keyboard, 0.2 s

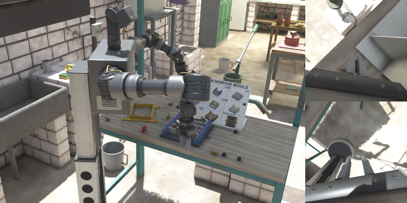R 163 861 1299, 0 100 0, 50 0 -87, 32. L 257 957 2141, 26 97 2, 10 0 -100, 7. Base. Camera 1933, 0 43 90, 100 -1 0

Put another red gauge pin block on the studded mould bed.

L> d6 r15 s34 q14 x7
